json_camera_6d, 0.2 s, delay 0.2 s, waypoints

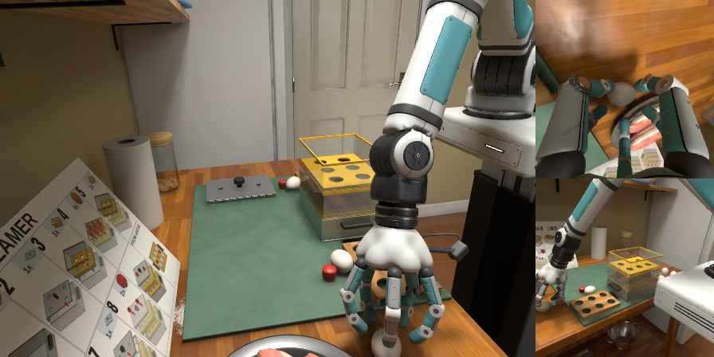R 178 218 514, -7 100 2, -79 -4 -61, 59, tips 0 -37 146, 36 -12 147, 22 30 146, -22 30 146, -36 -12 147. Base. Camera 459, -4 -92 -38
{"arm": {"position": [0.178, 0.218, 0.514], "rotation": [0.610, 0.058, -0.790, -0.789, -0.040, -0.613], "gripper": 0.059, "thumb": [0.000, -0.037, 0.146], "index": [0.036, -0.012, 0.147], "middle": [0.022, 0.030, 0.146], "ring": [-0.022, 0.030, 0.146], "little": [-0.036, -0.012, 0.147]}, "base": [0.000, 0.000, 0.000]}

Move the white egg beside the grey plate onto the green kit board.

{"arm": {"position": [0.177, 0.243, 0.518], "rotation": [0.604, 0.059, -0.795, -0.794, -0.045, -0.607], "gripper": 0.058, "thumb": [0.000, -0.037, 0.146], "index": [0.035, -0.012, 0.147], "middle": [0.022, 0.030, 0.146], "ring": [-0.022, 0.031, 0.146], "little": [-0.036, -0.012, 0.147]}, "base": [0.000, 0.000, 0.000]}
